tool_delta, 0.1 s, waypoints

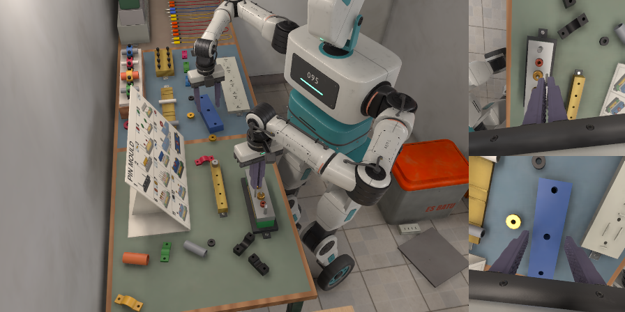R -102 1056 1266, 0 100 0, 93 0 36, 66. L 65 956 791, -1 100 0, -91 -1 -42, 5. Base. Camera 1110, 0 73 69, 100 0 0

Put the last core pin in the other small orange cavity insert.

R500500500500500501500 L514493497501501501495 B500500500
